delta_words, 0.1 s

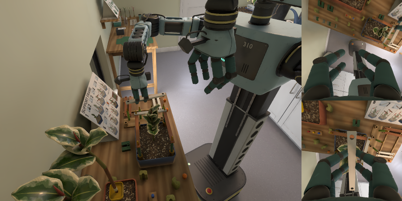R -73 457 549, 0 100 1, -28 -1 96, 12, tips 19 -13 130, 19 14 131, -19 14 130, -19 -14 130. L 130 240 345, 0 100 0, -45 0 89, 30, tips 19 23 131, 19 -23 131, -19 -23 131, -19 23 131. Base. Camera 834, -4 65 76, 100 6 0

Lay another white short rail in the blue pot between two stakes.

R right 19 near 68 tipnear 1 cw 5 close 12t500518491i500470482m500471483r500528484 L right 0 close 1t500500499i500500500m500500500r500500500 B500500500
